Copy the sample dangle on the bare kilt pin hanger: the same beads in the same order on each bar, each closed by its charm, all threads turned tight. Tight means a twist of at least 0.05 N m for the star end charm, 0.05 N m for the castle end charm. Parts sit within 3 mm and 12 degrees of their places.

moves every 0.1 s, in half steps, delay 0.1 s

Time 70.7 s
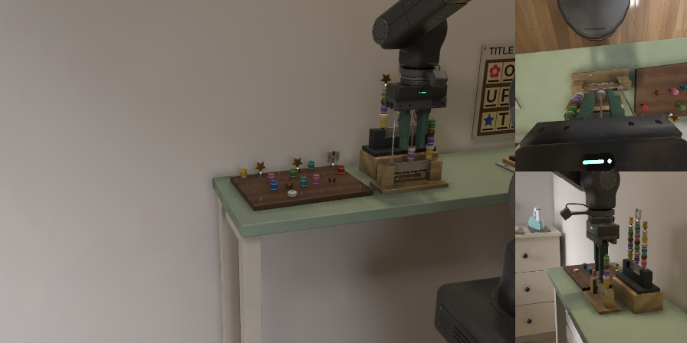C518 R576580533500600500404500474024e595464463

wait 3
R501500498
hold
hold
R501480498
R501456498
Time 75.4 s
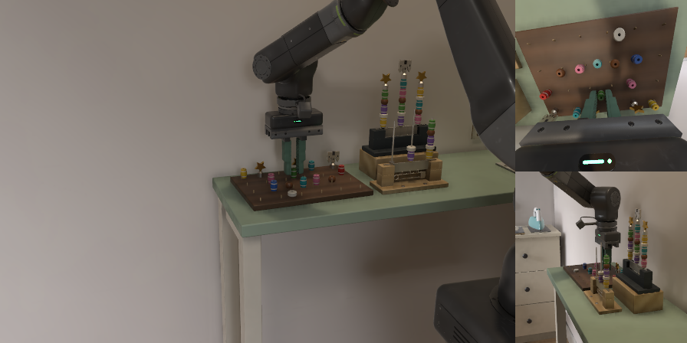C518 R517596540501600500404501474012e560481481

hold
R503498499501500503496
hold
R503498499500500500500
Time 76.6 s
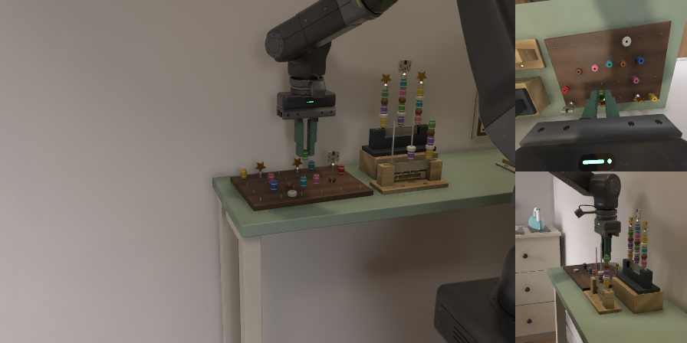C518 R525583539500600500404500474013e569474475

R583434488
R587436490
R589438489
R589442489
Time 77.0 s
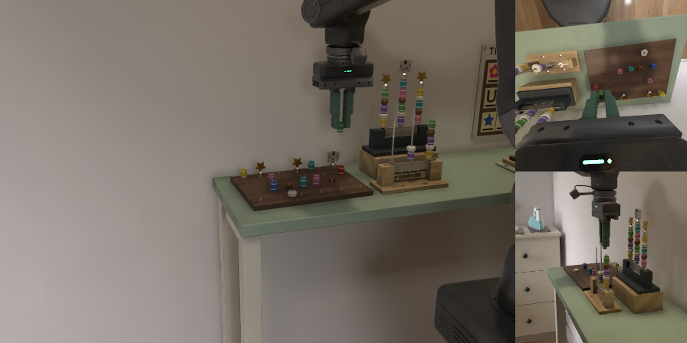C518 R543568537499600500404500474013e584467466

R592446488
R594452489
R594464489
R588480491
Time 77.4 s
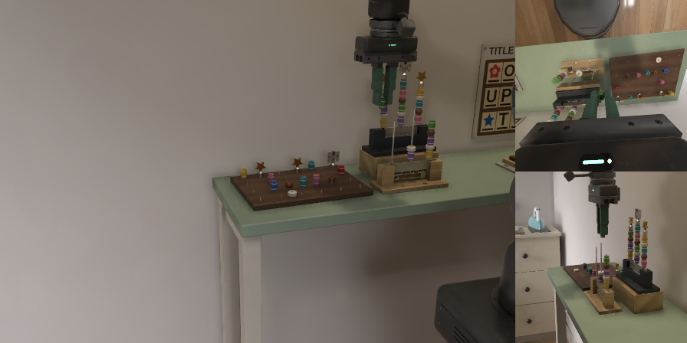C518 R563557535499600500404500474013e596463456

R560502493
R530516496
R510516499
hold
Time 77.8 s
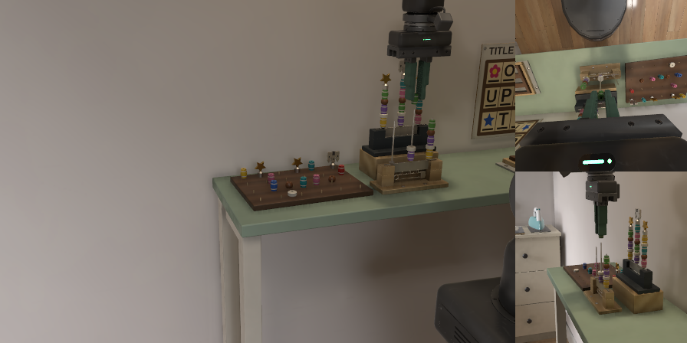C518 R576556533500600500404500474013e601462451

hold
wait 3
R498500499
hold
R500500500
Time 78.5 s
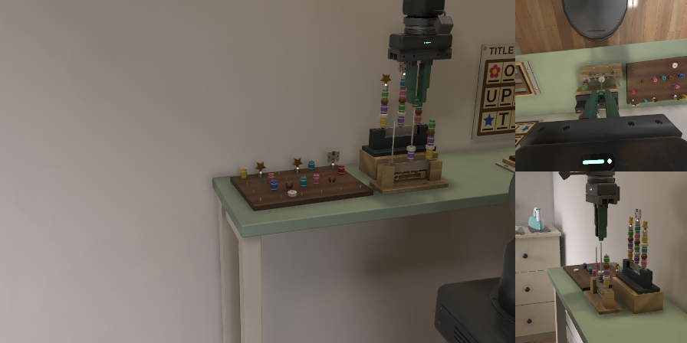C518 R577557533500600500404500474013e601462452

hold
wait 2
R501502498
R501506498
R500510500
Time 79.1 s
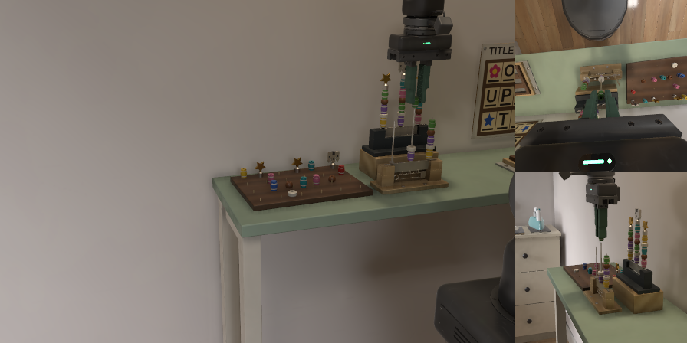C518 R576557533500600500404500474013e601462452

R500510500
hold
R501500498
hold
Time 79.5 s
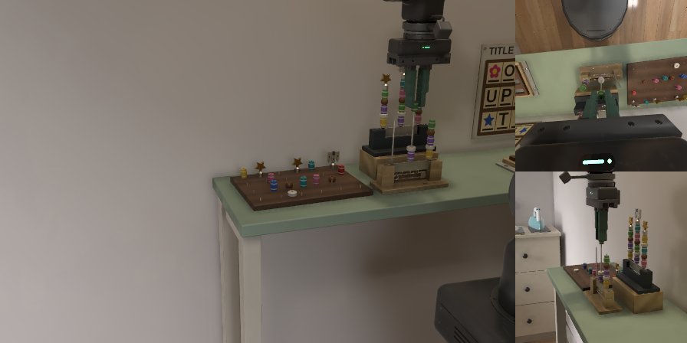C518 R576559533500600500404500474013e600462453

hold
R501524498
R501550498
R500568500
R500572500500500500510
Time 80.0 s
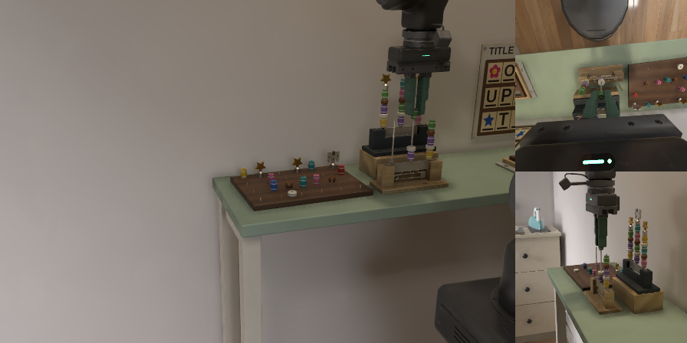C518 R576564533500600500404500474013e599463455

R501556498500500500507
R501530498
R501512498
hold
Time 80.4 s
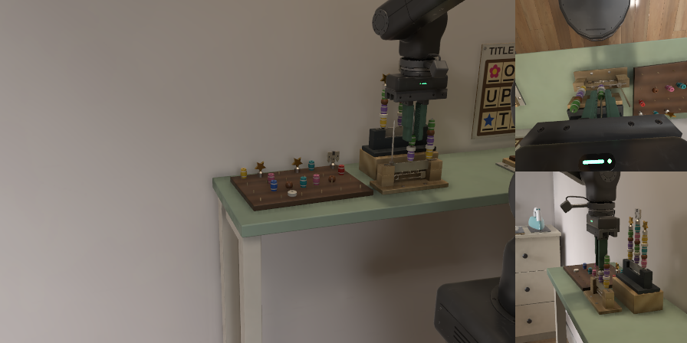C518 R576577533500600500404500474023e596464461

hold
hold
hold
hold
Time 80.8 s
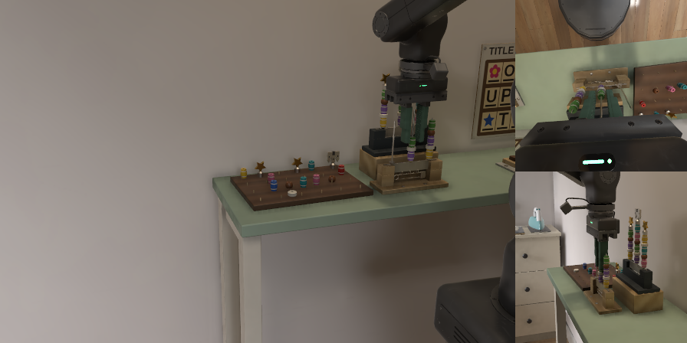C518 R576577533500600500404500474020e596464461

hold
hold
R500482500
R500460500
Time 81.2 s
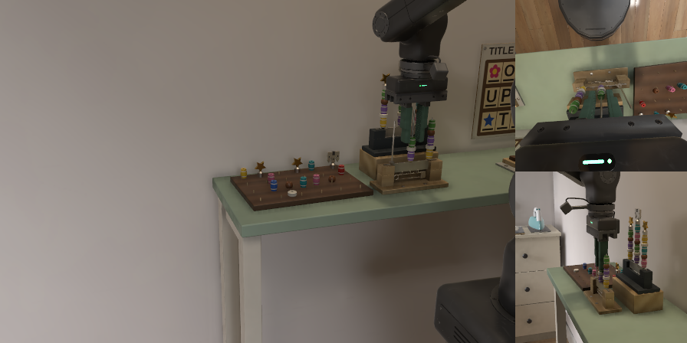C518 R576576534500600500404500474020e596464460

R501434498502502501500
R501416498500504500500
R498408499500508500500
R490420501500512500500
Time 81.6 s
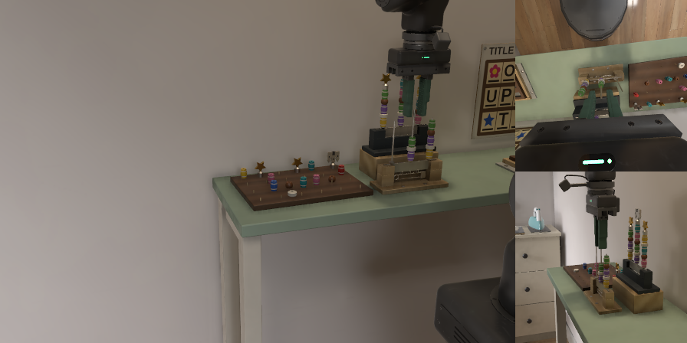C518 R576561533500600500403500476020e599462454

R462470499500514500500
R431524500498514499503
R418552502498512499500
R419556500500512500500
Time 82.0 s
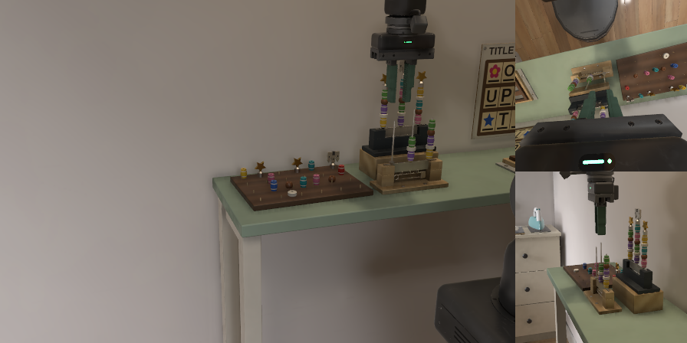C518 R566558534501600500401501486020e598462454

R423558498502512501500
R426562497501514503503
R429566499499514502503
R434568499500512500503
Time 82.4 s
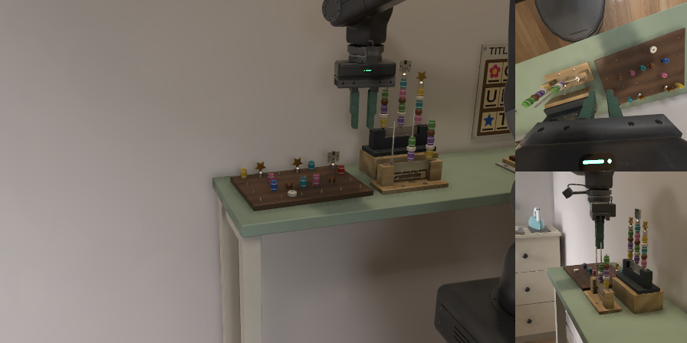C518 R547573533501600500400501497023e585466465

R443570500502512501500
R457568499501512503500
R476554498499510502500
R491534500500508500500
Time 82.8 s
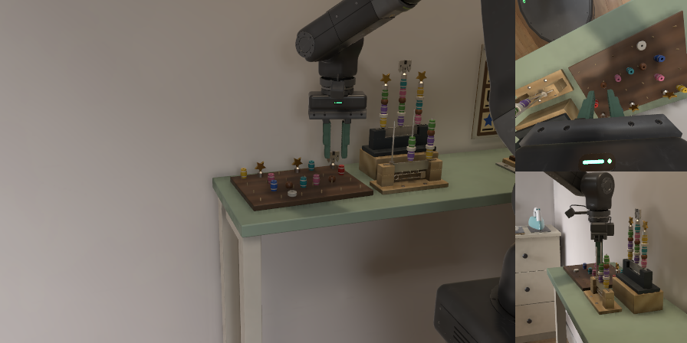C518 R537587533501600500400501506023e575471472

R498514499502504501500
R501504498
hold
hold
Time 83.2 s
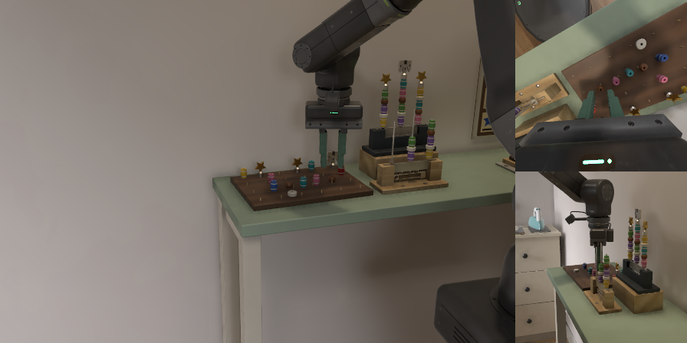C518 R536590533500600500400500508023e574472473

R503498499
hold
R503498499
R505496499
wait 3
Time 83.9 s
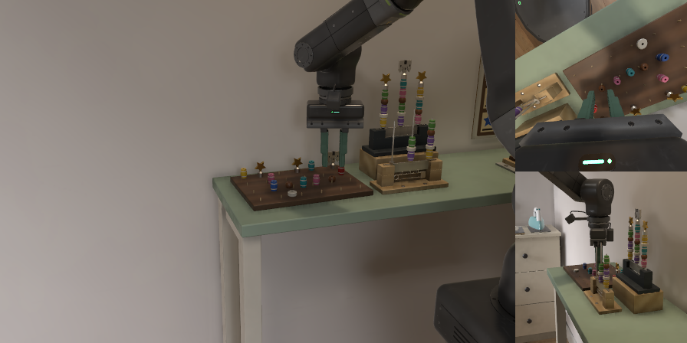C518 R537589533500600500400500508023e574472472

R501510498
R501522498
R500530500
R500532500
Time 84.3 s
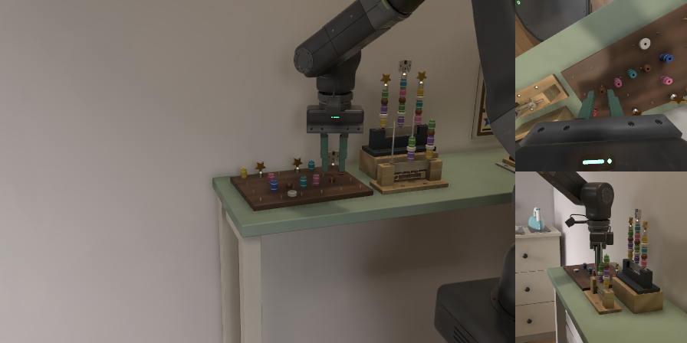C518 R537593533500600500400500508023e573472474

R501524498
R501510498500500500487
R501504498
hold
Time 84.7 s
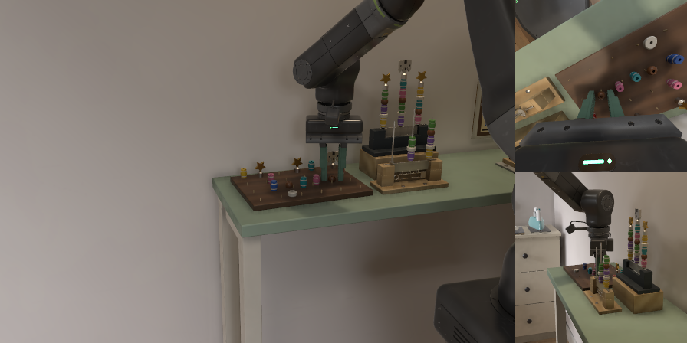C518 R537597533501600500400501508015e570474476

hold
hold
hold
R503498499499500502497
R503498499499500502506
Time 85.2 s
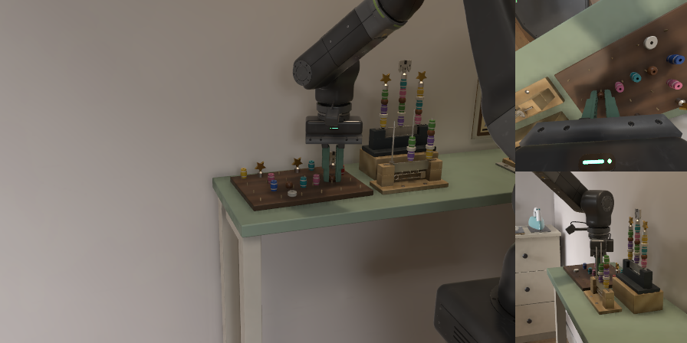C518 R537597533500600500400500508013e570474476

hold
R501500498
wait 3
R501500498
hold
hold
R501480498
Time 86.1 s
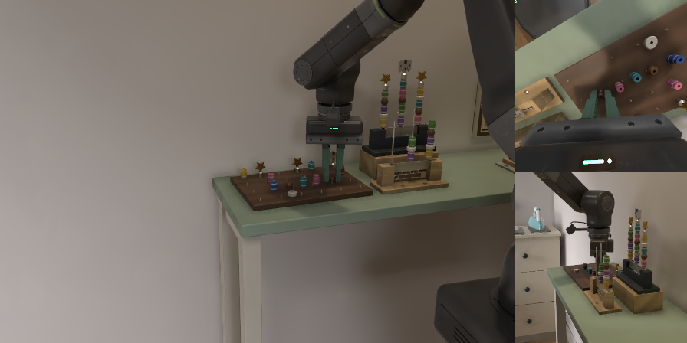C518 R537598533500600500400500508013e570474476

R504460498
R522434499500496500500
R541418500500492500500
R556412499500488500500
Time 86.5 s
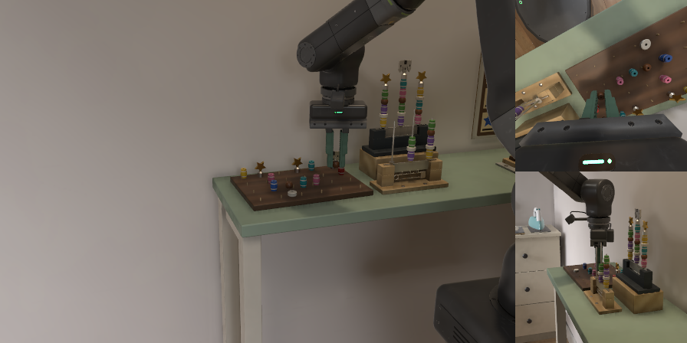C518 R541585533500600500400500505013e578470470

R564418497501484498500
R570422498501482498500
R573426500500482500500
R576430500498482499500
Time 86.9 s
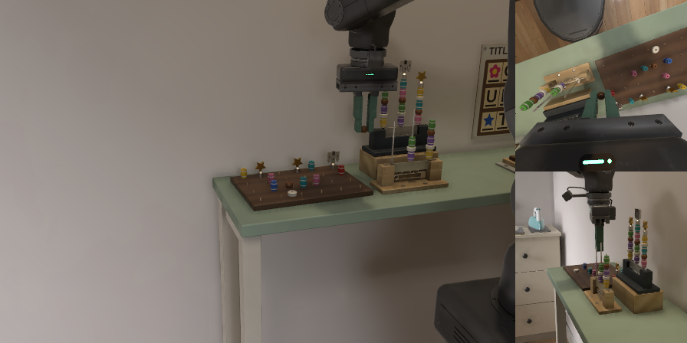C518 R556567533499600501400499492013e591464460

R581438500498482499500
R583452499501482498500
R579470499501482498500
R554496498498486499500
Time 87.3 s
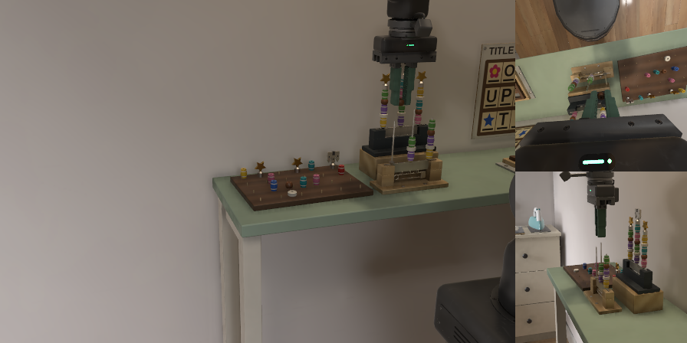C518 R571557533500600500402500479013e599462453

R525516500498490499500
R506516501
hold
hold
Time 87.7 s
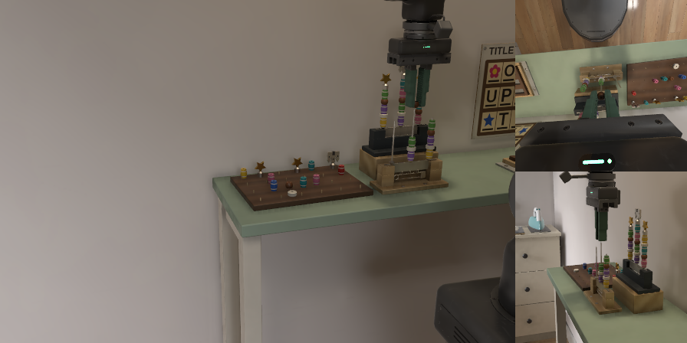C518 R576559533500600499404500473013e600462453

R501500498
hold
R501502498
R500506500
R500510500
R500510500
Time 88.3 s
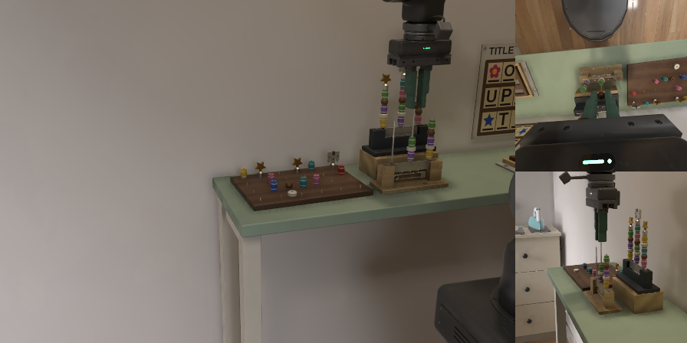C518 R577560533500600499404500473013e600462453

hold
hold
hold
R501516498
R501536498
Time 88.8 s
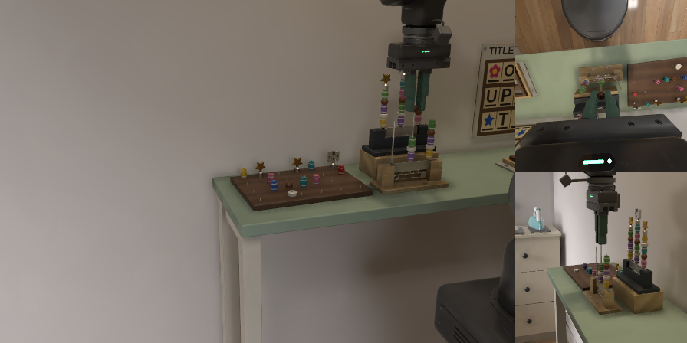C518 R576561533500600500404500473013e599462454

R501550498
R500552500502500501510
R501540498502500501508
R501522498
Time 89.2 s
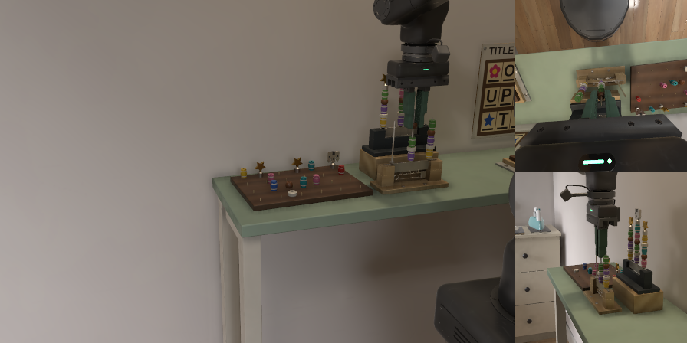C518 R576571533500600500404500473013e597463458

R501508498
hold
hold
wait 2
R500480500
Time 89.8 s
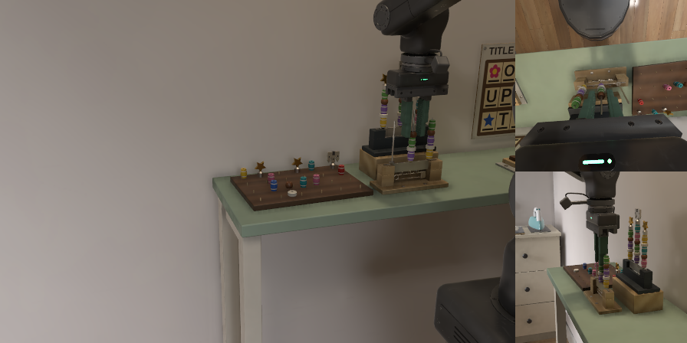C518 R576574533500600500404500473021e597463459

R500456500
R501426498
R494406499
R464414498
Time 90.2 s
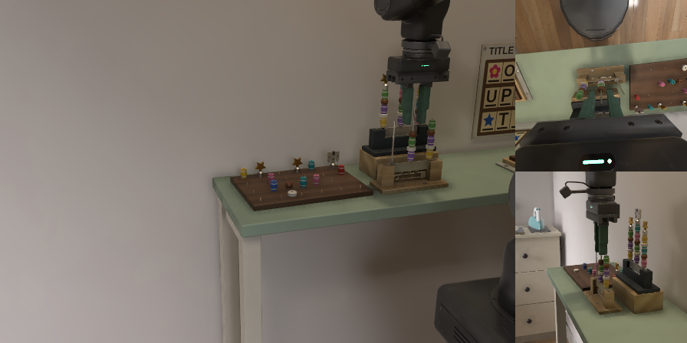C518 R576562533500600500404500473021e600462453

R432440498
R407476498
R396506496
R395526498
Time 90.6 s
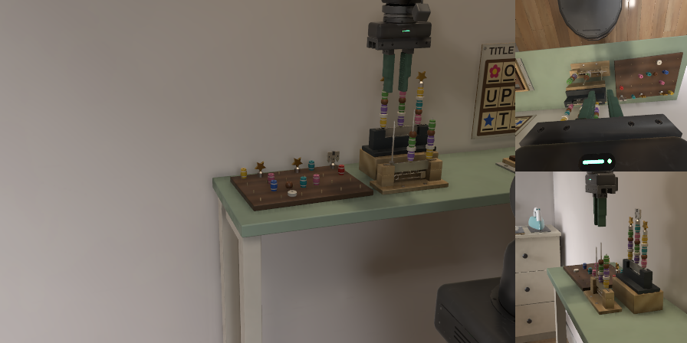C518 R563551533500600500404500474021e598462453

R397536499500500500500
R400544498
R403548497
R405552497
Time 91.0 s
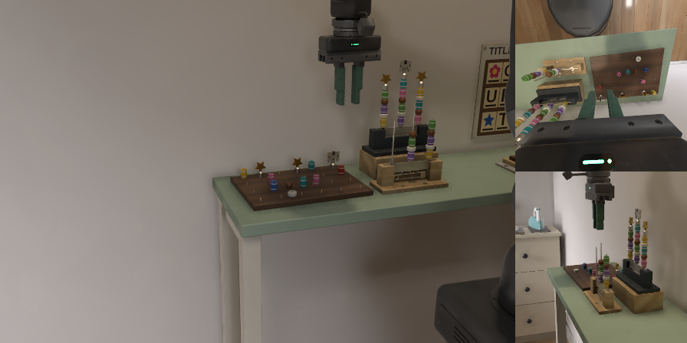C518 R540558533501600500404501473021e587465461

R408558496
R410562497
R415566500
R425570499
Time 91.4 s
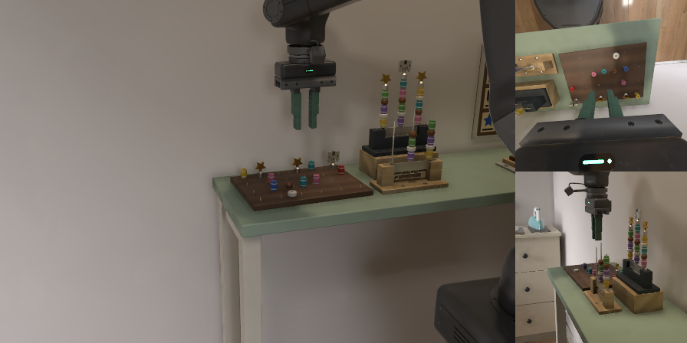C518 R519571532501600500404501473021e572471468

R439570498
R463556497
R484536500
R498516499
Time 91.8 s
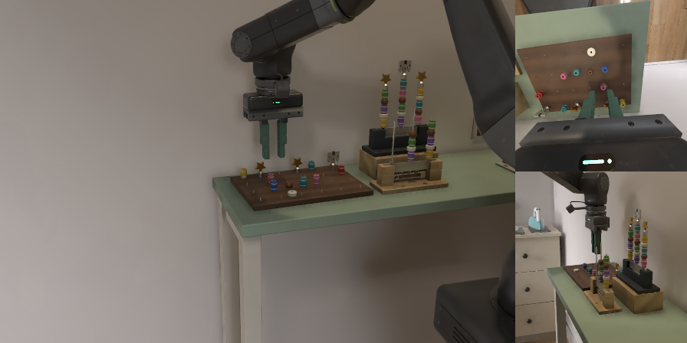C518 R506585532501600500404501473021e559478474

R501504498
hold
hold
R503510499
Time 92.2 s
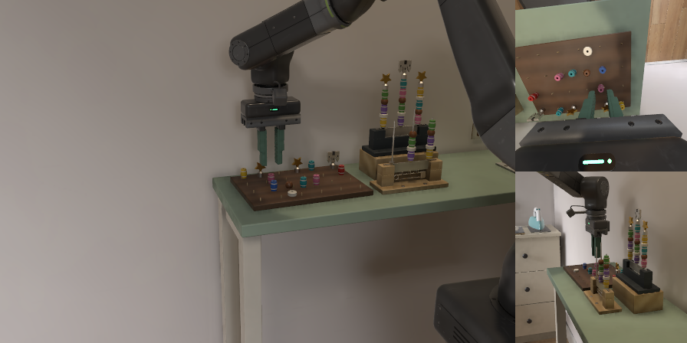C518 R505588532500600500404500473021e558479474

R503520499
R501530498
R501532498
R503522499
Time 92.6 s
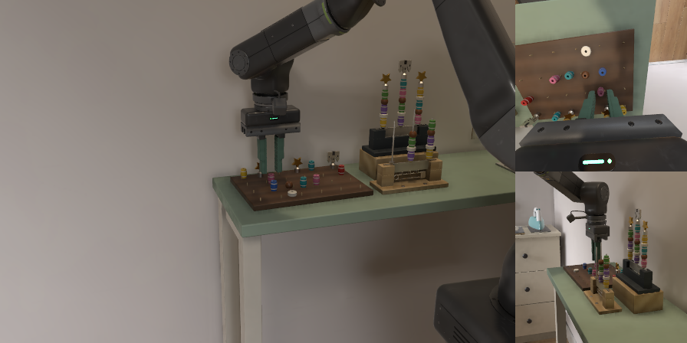C518 R505593532500600500404500473021e556481476

R503510499500500500488
hold
R501502498
hold
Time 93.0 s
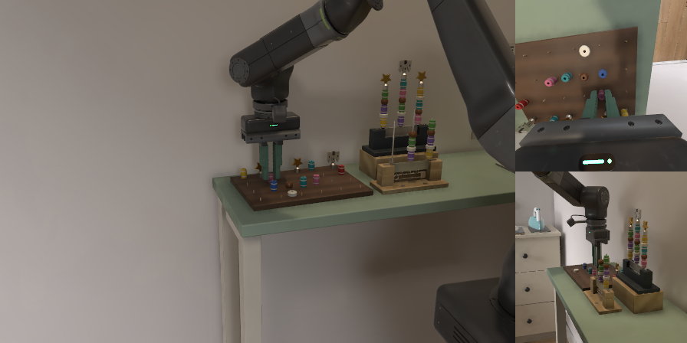C518 R505595532501600500404501473012e555482477

hold
R504498498502500501496
hold
hold
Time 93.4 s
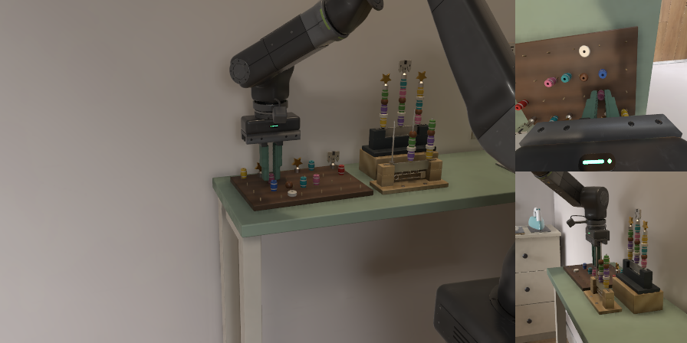C518 R505596532500600501404500473012e555482476

hold
hold
hold
R502496501
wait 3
R513486498
